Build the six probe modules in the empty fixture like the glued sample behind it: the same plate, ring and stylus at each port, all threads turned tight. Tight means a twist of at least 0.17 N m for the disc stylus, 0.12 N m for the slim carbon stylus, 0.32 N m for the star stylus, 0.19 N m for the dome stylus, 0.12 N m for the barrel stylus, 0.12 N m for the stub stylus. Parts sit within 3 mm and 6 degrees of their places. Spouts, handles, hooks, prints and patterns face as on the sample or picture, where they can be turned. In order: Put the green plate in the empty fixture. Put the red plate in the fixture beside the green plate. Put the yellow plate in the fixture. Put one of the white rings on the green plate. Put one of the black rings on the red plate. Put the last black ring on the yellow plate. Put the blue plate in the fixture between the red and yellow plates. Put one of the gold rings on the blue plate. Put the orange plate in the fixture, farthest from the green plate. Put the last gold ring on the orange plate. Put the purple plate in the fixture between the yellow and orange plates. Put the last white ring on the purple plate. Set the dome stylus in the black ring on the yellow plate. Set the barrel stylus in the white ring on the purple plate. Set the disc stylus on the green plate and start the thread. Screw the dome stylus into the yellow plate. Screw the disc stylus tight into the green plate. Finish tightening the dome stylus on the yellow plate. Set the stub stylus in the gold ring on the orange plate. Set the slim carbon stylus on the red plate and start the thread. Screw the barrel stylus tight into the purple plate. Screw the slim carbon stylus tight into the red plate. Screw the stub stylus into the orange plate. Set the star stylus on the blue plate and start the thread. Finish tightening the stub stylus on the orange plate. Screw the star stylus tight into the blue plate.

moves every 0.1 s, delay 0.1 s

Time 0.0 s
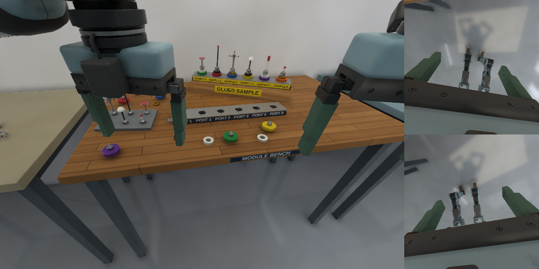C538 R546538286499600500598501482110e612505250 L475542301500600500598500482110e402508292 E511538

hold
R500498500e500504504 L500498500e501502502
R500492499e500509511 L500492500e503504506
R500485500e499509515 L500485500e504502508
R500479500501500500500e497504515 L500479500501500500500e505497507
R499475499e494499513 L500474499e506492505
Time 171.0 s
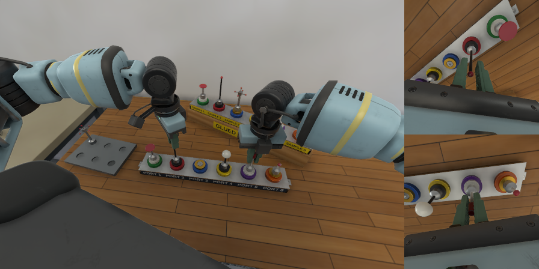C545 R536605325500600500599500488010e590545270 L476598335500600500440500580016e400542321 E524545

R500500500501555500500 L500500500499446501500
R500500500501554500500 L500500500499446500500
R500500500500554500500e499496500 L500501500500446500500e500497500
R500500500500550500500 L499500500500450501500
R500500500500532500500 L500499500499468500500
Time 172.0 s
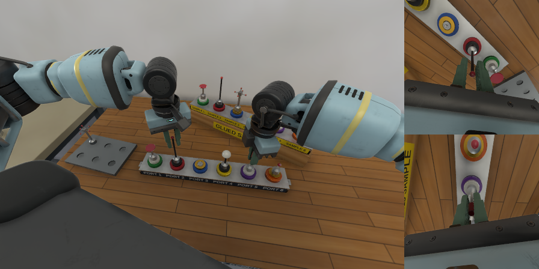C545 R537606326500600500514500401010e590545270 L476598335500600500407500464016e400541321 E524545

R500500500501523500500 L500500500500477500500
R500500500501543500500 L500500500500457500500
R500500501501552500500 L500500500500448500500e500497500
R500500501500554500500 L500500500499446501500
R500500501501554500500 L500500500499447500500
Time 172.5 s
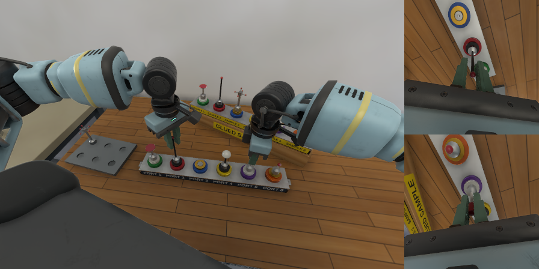C545 R536605325500600500461500408010e590544270 L476598335500600500439501421016e400541321 E524545

R500500500501554499500e500496500 L500500500500446500500e501498499
R500500500501554499500 L500500500500446500500
R500501501501554500500 L500500500499447500500
R500501501501554500500 L499500500499447500500e501500500
R500500501501554500500 L500500500499446500500
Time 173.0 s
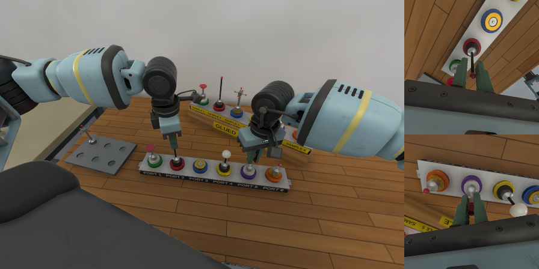C545 R536605325500600500401500486010e590544270 L476598335500600500535500407016e400541321 E524545

R500500500501554499500 L500500500499446500500e501497500
R500501501501554499500 L500500500499447500500
R500501501501554500500e499495500 L500499500500446501500
R500500500501554500500 L500500500500446501500
R500500500501554500500 L500500501500446500500
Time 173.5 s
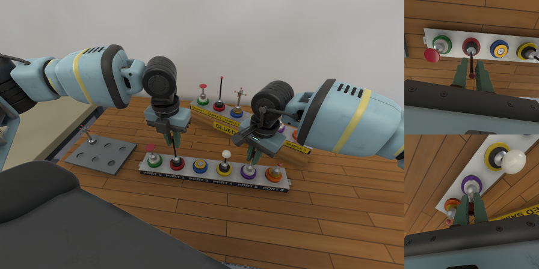C545 R536606326500600500437500577010e589542270 L476598335500600500598500482016e401540321 E524545

R500500501501554500500 L500501501499450500500e500497500
R500500501500554499500 L500500500500466500500
R500500501500551499500 L500499500500486500483
R500500500501535500500 L500499500500516500500
R500501500501516500522 L500500500500541500500
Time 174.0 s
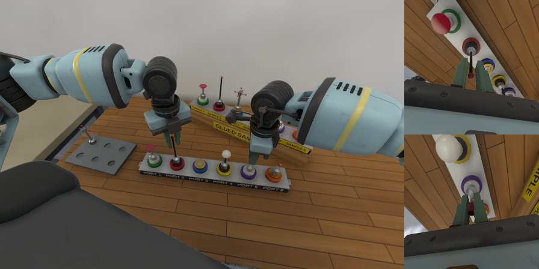C545 R536605326500600499532501595010e589541270 L476597335500600500586500551014e401539321 E524545

R500504500500499500500 L500501500500552499500
R500508500500486500500 L500501500500553499500e500501500
R500513500500481500500 L500501500501554500500
R501516500500481500500 L500501500501554500500
R500517500500481500500 L500501501501553500500e501500500
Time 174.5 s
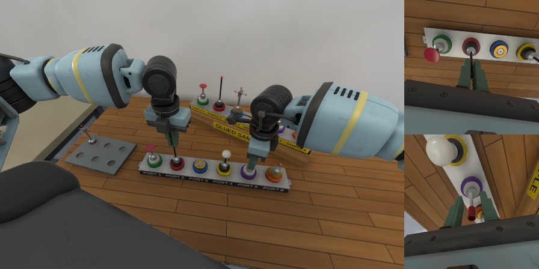C545 R536609325500600500529500596032e589543270 L476597335500600500593500463006e400539321 E524545

R499516500500478500500 L500501501501554500500
R500510501500466500500 L499501501501554500500
R500505500499454500500 L499501501501553500500e500500500
R500500500499448500500 L499501501501553500500
R500499500500446501500 L500501501501554500500
